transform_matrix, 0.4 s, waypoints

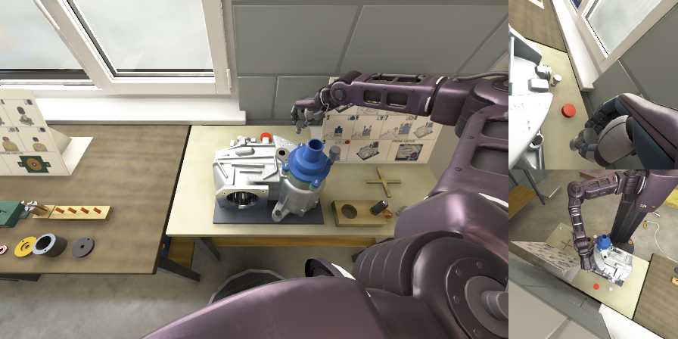R 531 -341 873, 0 0 -100, 94 34 0, 18, tips 12 24 104, 20 55 105, 5 55 105, -9 36 47, -18 35 43. Base. Head -20 57. Camera 117 -28 1348, 52 -19 -84, -34 -94 0
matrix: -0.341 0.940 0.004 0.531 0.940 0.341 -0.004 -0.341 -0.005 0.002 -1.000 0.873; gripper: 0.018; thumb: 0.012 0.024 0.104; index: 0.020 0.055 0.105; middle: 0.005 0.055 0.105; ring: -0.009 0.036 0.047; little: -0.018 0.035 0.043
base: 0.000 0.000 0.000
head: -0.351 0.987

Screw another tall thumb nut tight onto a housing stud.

matrix: -0.722 0.691 0.002 0.470 0.691 0.723 -0.003 -0.306 -0.004 -0.001 -1.000 0.954; gripper: 0.004; thumb: 0.013 0.035 0.102; index: 0.020 0.051 0.104; middle: 0.005 0.051 0.103
